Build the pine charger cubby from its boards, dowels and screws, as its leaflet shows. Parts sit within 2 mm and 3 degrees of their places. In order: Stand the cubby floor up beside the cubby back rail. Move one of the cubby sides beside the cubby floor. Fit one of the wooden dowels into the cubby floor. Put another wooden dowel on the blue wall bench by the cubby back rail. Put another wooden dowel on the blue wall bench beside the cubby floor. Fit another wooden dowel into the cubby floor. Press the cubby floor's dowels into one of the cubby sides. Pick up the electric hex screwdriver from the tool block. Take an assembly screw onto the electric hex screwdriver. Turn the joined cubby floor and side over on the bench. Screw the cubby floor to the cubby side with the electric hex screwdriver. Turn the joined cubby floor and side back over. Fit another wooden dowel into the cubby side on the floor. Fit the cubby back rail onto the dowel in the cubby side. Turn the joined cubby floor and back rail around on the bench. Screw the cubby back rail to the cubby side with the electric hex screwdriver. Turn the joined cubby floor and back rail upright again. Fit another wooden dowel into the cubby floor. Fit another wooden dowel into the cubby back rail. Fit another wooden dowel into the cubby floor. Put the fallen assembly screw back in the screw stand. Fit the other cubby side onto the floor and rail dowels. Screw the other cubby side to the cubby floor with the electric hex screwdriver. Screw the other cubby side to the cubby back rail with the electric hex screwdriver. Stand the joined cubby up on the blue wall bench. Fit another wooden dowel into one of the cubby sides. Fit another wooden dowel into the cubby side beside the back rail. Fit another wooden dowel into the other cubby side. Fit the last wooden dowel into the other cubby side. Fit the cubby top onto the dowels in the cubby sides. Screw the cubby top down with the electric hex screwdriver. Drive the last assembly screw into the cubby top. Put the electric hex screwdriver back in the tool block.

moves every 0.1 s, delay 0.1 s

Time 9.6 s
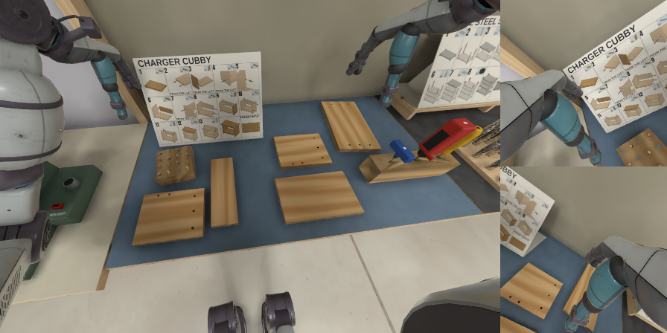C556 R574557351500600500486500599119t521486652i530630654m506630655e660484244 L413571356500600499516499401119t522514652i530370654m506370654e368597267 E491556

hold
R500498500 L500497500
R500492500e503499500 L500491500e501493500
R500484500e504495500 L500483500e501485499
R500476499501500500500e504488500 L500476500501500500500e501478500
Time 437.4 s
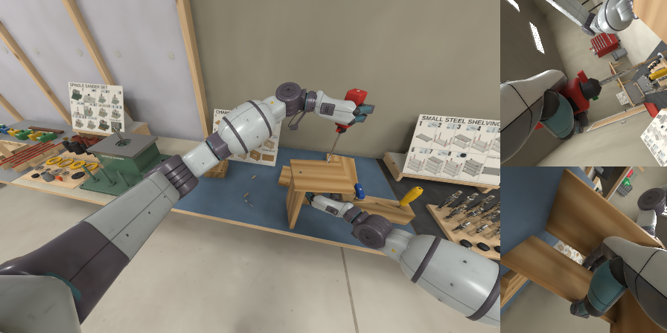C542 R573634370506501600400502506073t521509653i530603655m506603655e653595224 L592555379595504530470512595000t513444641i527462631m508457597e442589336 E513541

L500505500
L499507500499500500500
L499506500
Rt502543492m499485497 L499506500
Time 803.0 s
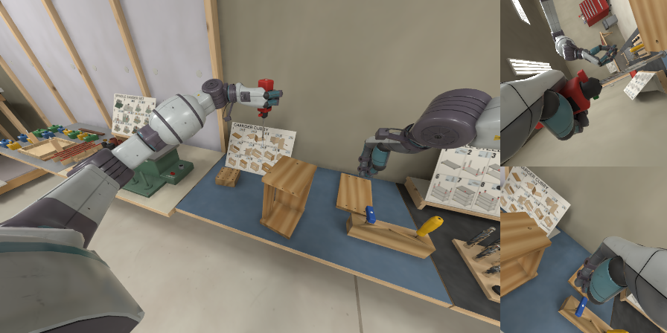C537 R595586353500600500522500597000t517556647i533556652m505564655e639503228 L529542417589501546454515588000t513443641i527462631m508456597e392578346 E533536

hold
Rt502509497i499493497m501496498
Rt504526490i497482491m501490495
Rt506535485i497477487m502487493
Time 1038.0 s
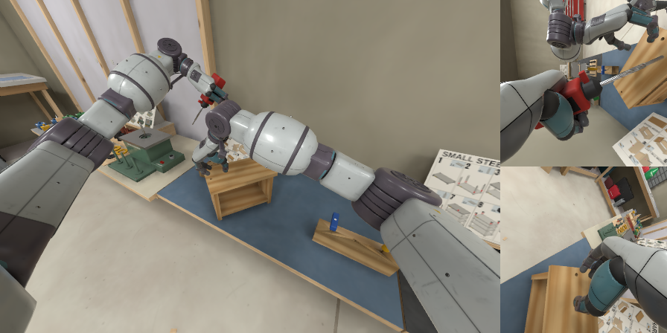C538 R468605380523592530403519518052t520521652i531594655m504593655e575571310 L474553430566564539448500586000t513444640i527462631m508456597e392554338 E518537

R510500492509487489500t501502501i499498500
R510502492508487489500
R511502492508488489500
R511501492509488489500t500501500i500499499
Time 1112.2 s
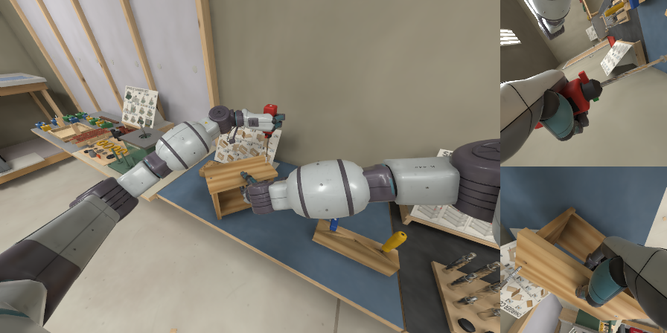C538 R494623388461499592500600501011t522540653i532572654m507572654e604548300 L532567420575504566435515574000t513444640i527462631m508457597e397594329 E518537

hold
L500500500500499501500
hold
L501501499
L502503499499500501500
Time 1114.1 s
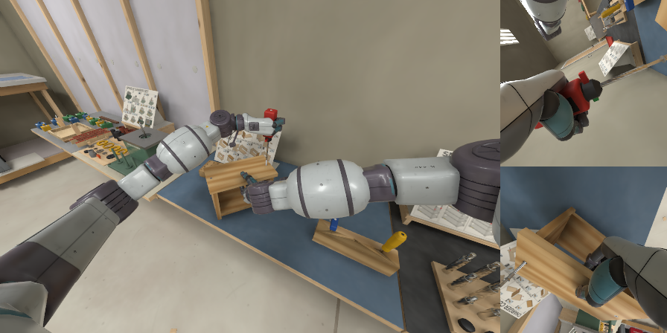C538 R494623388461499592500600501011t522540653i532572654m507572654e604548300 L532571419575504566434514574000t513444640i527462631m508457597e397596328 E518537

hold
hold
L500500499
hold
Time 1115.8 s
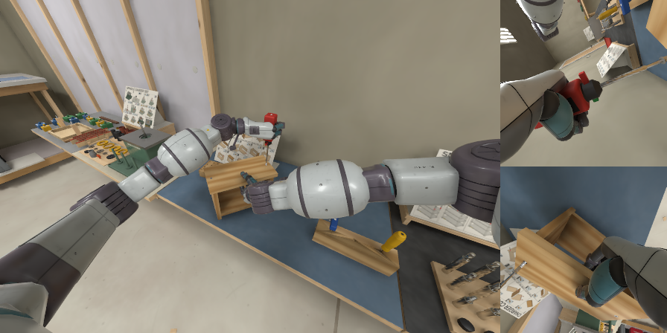C538 R494623388461499592500600501011t523540653i532572654m507572654e604548301 L532575420574506567433514573000t513444640i527462631m508457597e397597328 E518537

L500507500501501499500
hold
hold
L500506500
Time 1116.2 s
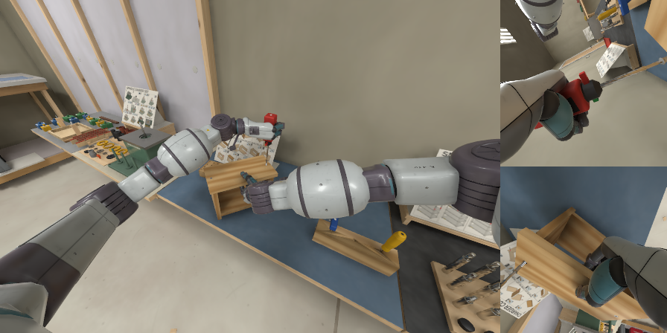C538 R494623388461499592500600501011t522540653i532572654m507572654e604548301 L532576420574506567433514573000t513444640i527462631m508457597e397597328 E518537

hold
hold
hold
hold
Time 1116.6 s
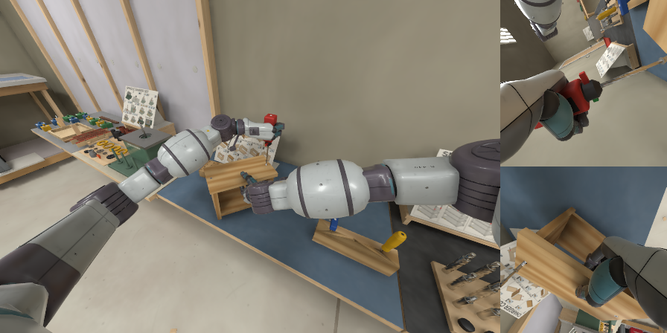C538 R494623388461499592500600501011t523540653i532572654m507572654e604548301 L532576420574506567433514573000t513444640i527462631m508457597e397597328 E518537

hold
hold
hold
hold
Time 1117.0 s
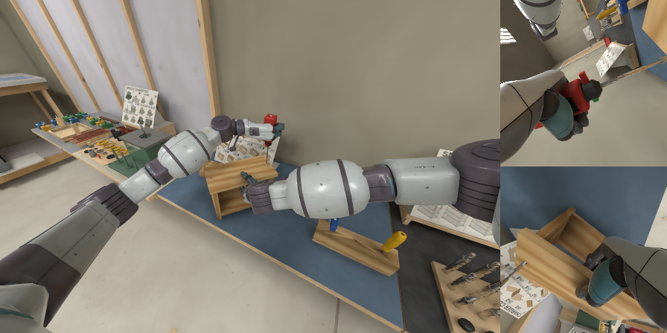C538 R494623388461499592500600501011t522540653i532572654m507572654e604548301 L532576420574506567433514573000t513444640i527462631m508457597e397598327 E518537

hold
hold
hold
hold
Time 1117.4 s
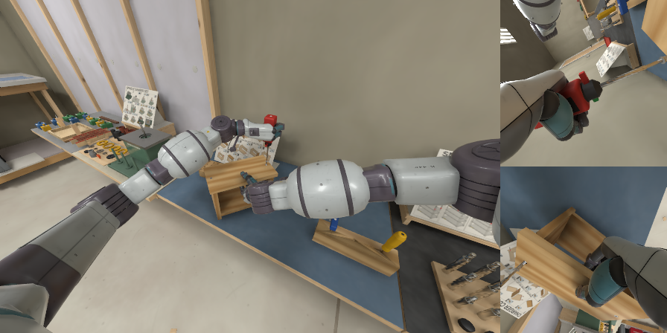C538 R494623388461499592500600501011t522540653i532572654m507572654e604548301 L532577420574505567433514573000t513444640i527462631m508457597e397598327 E518537

hold
hold
hold
hold
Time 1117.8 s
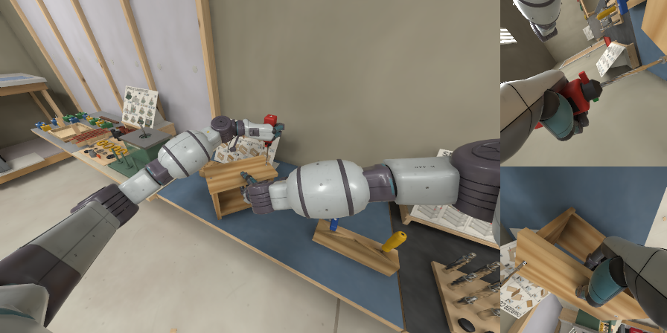C538 R494623388461499592500600501011t522540653i532572654m507572654e604548301 L532577419574505567433514573000t513444640i527462631m508457597e397598327 E518537

hold
hold
hold
hold
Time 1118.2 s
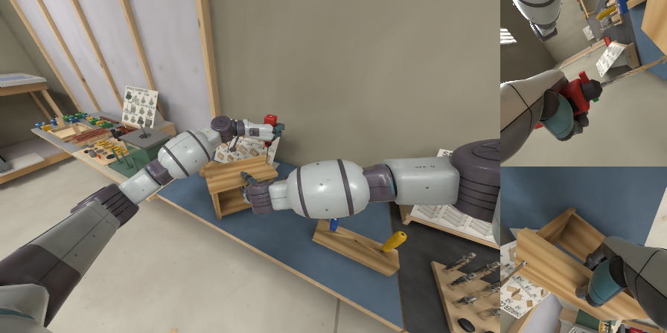C538 R494623388461499592500600501011t522540653i532572654m507572654e604548301 L532577419574505567433514573000t513444640i527462631m508457597e397598327 E518537

hold
hold
hold
L500503499
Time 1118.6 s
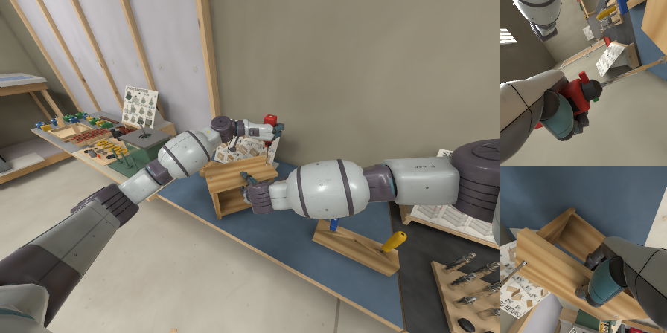C538 R494623388461499592500600501011t522540653i532572654m507572654e604548301 L532577419574505567433514573000t513444640i527462631m508457597e397598327 E518537

L500505499
hold
L500506500
hold
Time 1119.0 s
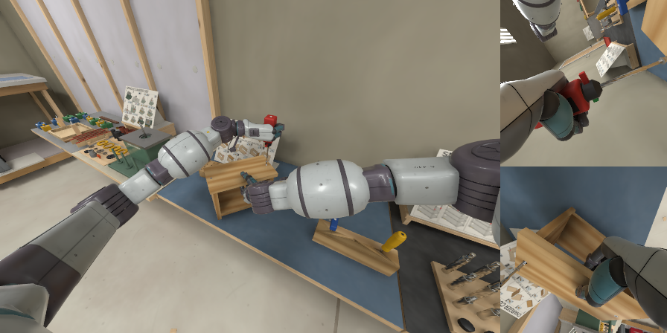C538 R494623388462499592500600501011t523540653i532572654m507572654e604548301 L532577419574506567433514573000t512444640i527462631m508457597e397598327 E518537

L500506500
hold
L500506500
Rt510538483 L500507500
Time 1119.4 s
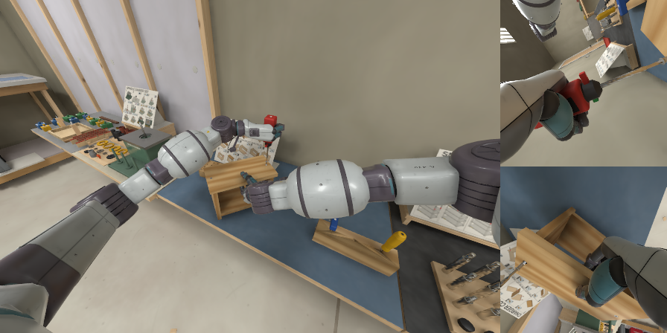C538 R494623388461499592500600501011t523540653i532572654m507572654e604548301 L532577420574506567433514573000t512444640i527462631m508457597e397598327 E518537

hold
L500507499
L500507499
hold
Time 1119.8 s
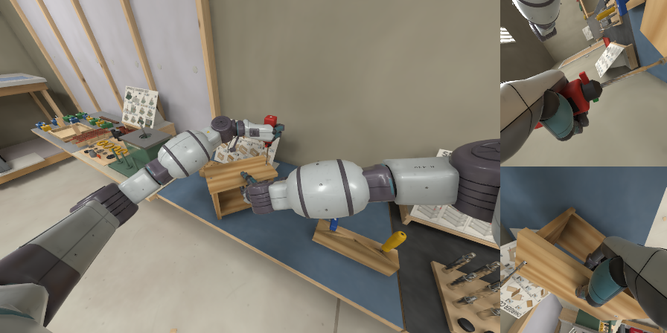C538 R494623388461499592500600501011t523540653i532572654m507572654e604548301 L532578420574506567433514573000t512444640i527462631m508457597e397598327 E518537

L500507500
L500507500
hold
L500507499
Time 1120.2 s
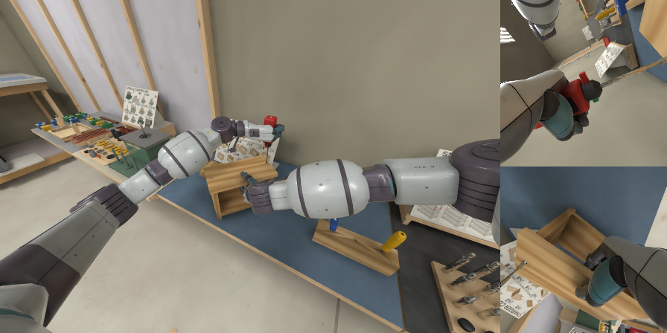C538 R494623388461499592500600501011t523540653i532572654m507572654e604548301 L532578420574506567433514573000t512444640i527462631m508457597e397598327 E518537

L500507499
L500507499
L500507499
L500507499
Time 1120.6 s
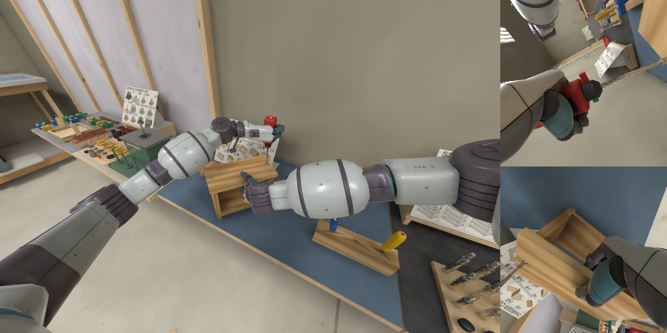C538 R494623388461499592500600501011t523540653i532572654m507572654e604548301 L532578420574506567432514572000t512444640i527462631m508457597e397598327 E518537

L500507500
L500507500
L500507499
L500507499
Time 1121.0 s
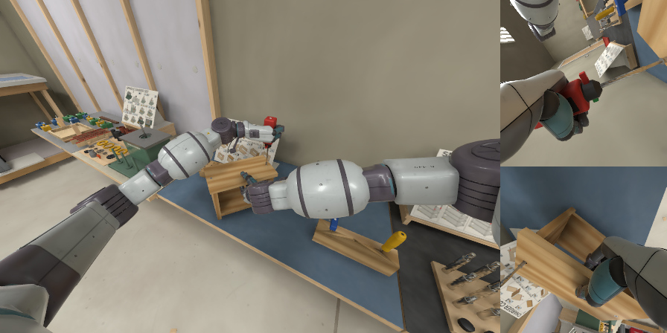C538 R494623388461499592500600501011t523540653i532572654m507572654e604548301 L532579420573506568432514572000t512444640i527462631m508457597e397598327 E518537

hold
hold
hold
hold
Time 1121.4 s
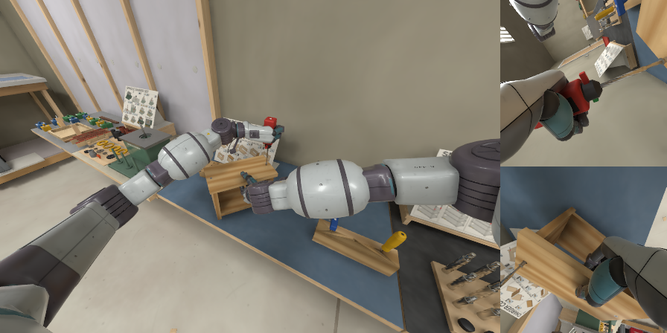C538 R494623388461499592500600501011t523540653i532572654m507572654e604548301 L532579420573506568432514572000t512444640i527462631m508457597e397599327 E518537

hold
hold
hold
hold
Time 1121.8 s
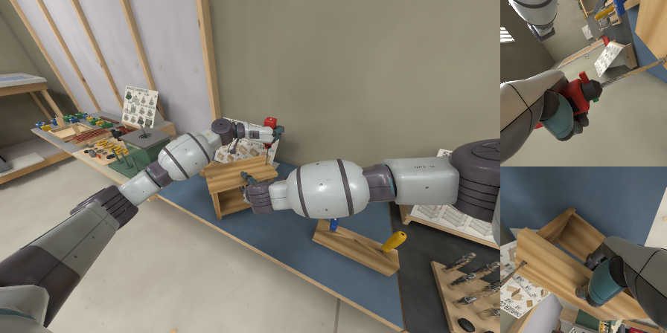C538 R494623388461499592500600501011t523540653i532572654m507572654e604548301 L532580420573506568432514572000t512444640i527462631m508457597e397599326 E518537

hold
hold
hold
hold
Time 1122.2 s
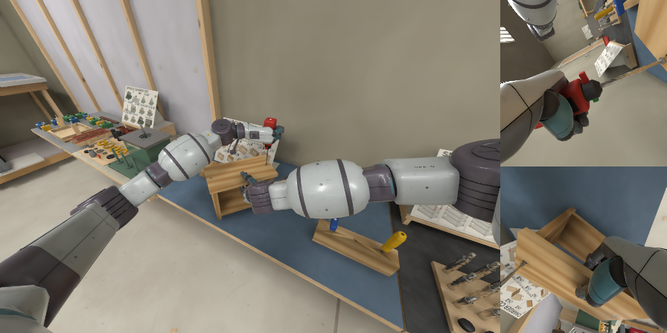C538 R494623388461499592500600501011t523540653i532572654m507572654e604548301 L532580420573506568432514572000t512444640i527462631m508457597e397599326 E518537

hold
hold
hold
hold
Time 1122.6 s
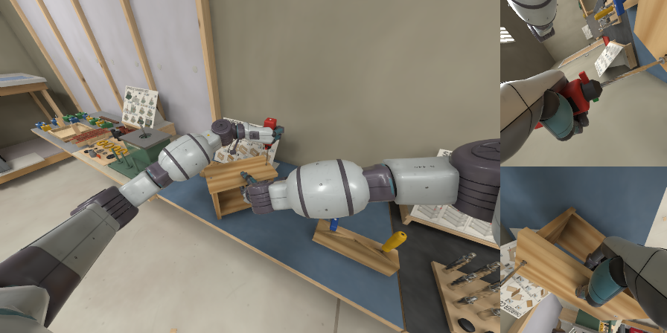C538 R494623388461499592500600501011t523540653i532572654m507572654e604548301 L532580420573505568432514572000t513444640i527462631m508457597e397600326 E518537

hold
hold
hold
hold
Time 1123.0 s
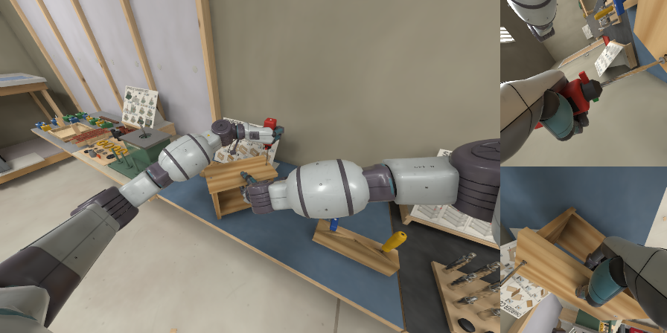C538 R494623388462499592500600501011t523540653i532572654m507572654e604548301 L532580420573505568432514572000t513444640i527462631m508457597e397600326 E518537

hold
hold
hold
hold
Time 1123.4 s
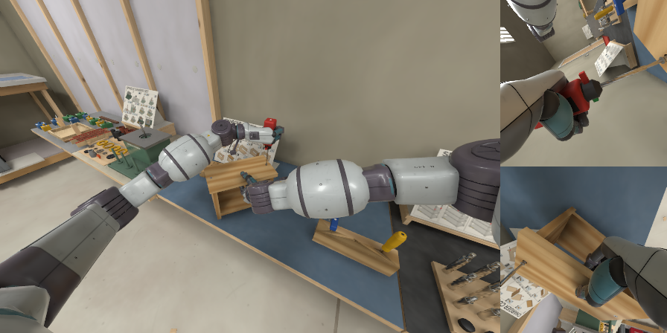C538 R494623388462499592500600501011t523540653i532572654m507572654e604548301 L532580420573505568432514572000t513444640i527462631m508457597e397600326 E518537

L500502499
L500504499
hold
hold
L501505500
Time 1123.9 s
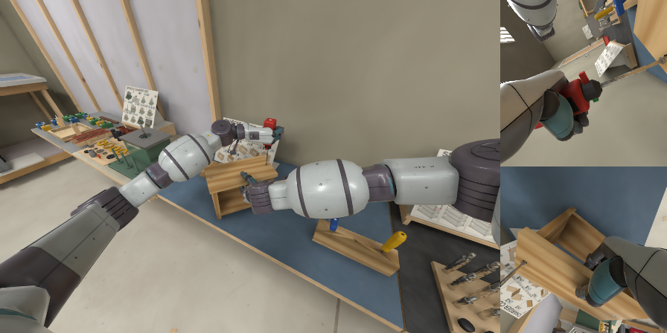C538 R494623388462499592500600501011t523540653i532572654m507572654e604548301 L532580420573505568432514572000t512444640i527462631m508457597e397600326 E518537

hold
hold
L500506499
hold
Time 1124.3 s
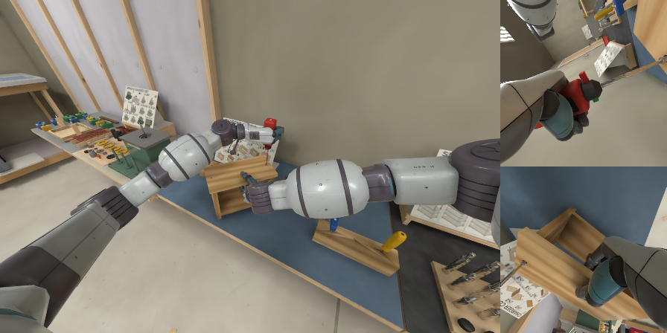C538 R494623388462499592500600501011t523540653i532572654m507572654e604548301 L532581420573506568432514572000t512444640i527462631m508457597e397599326 E518537

hold
hold
hold
L500506499
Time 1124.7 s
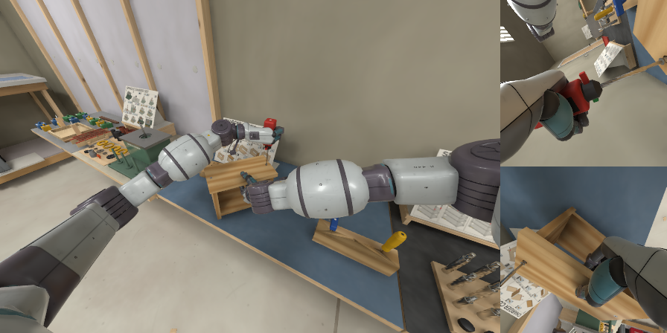C538 R494623388462499592500600501012t523540653i532572654m507572654e604548301 L532581420573506568432514572000t512444640i527462631m508457597e397599326 E518537

hold
hold
hold
hold
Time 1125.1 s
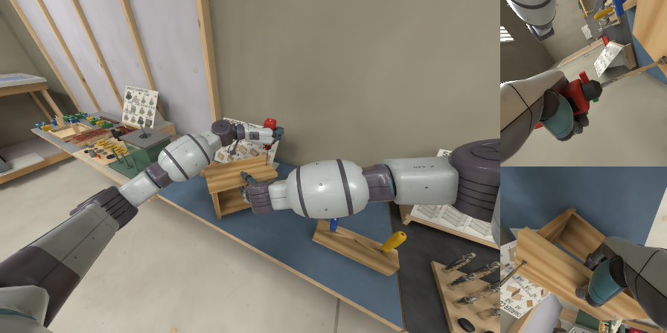C538 R494623388462499592500600501012t523540653i532572654m507572654e604548301 L532581420573506568432514572000t512444640i527462631m508457597e397600326 E518537

hold
hold
hold
hold
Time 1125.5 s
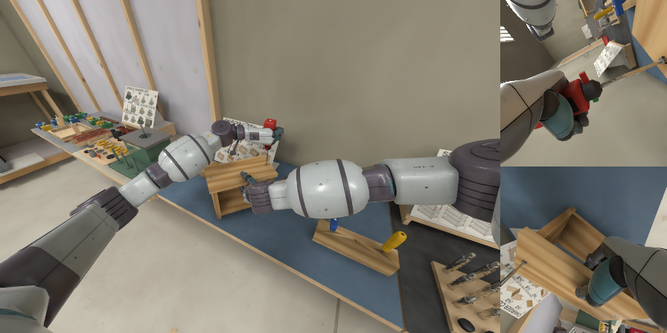C538 R494623388462499592500600501011t523540653i532572654m507572654e604548301 L532581420573506568432514572000t512444640i527462631m508457597e397600326 E518537

hold
hold
hold
hold
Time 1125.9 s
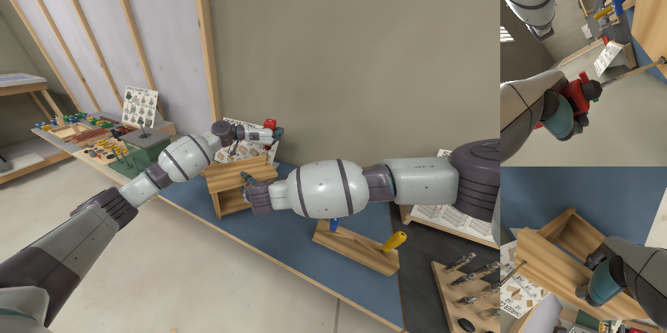C538 R494623388462499592500600501011t523540653i532572654m507572654e604548301 L532581420573506568432514572000t512444640i527462631m508457597e397600326 E518537

hold
hold
hold
hold
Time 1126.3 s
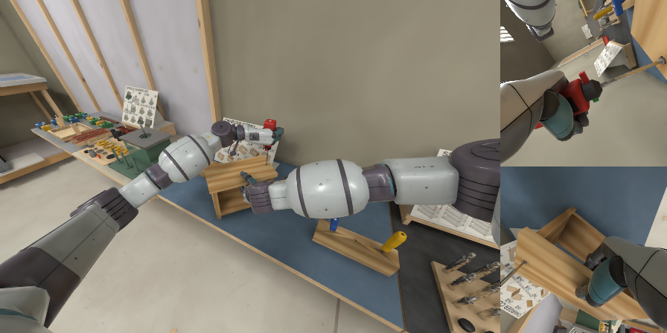C538 R494623388462499592500600501011t523540653i532572654m507572654e604548301 L532581420573506568432514572000t512444640i527462631m508457597e397600325 E518537

hold
hold
hold
L501502499
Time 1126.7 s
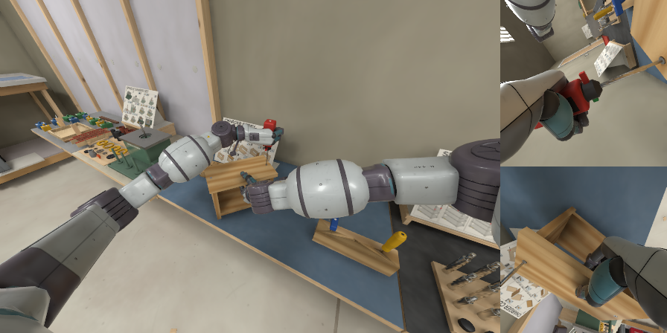C538 R494623388462499592500600501011t523540653i532572654m507572654e604548301 L532582420573505568432514572000t512444640i527462631m508457597e397600325 E518537

hold
hold
hold
hold
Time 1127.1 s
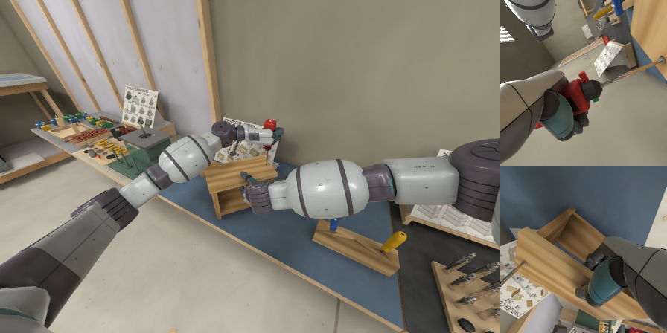C538 R494623388462499592500600501011t523540653i532572654m507572654e604548301 L532582420573505568432514572000t512444640i527462631m508457597e397601325 E518537

hold
L500504499
L500505499
L500506499
